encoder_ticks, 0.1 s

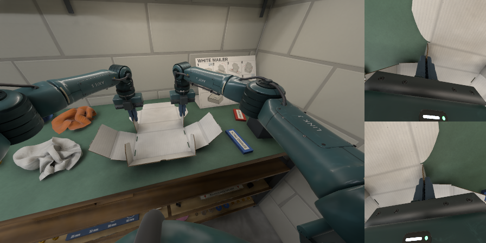R joints 93 12 -90 47 -89 91 -145, 620 -120 903, 3 0 -100, 0 -100 0, 2. L joints 98 11 -101 47 -78 86 -145, 621 111 905, 4 -1 -100, -1 -100 1, 2. Torso joints 304. Base. Camera 114 -17 1246, 78 -16 -61, -20 -98 0
3111,2187,1019,2585,1037,3086,398,2,3161,2171,896,2579,1155,3029,393,2,304,0,0,2048

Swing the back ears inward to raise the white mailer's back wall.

3128,2228,993,2691,1020,3048,462,0,3182,2206,879,2681,1123,2992,464,0,304,0,0,2048
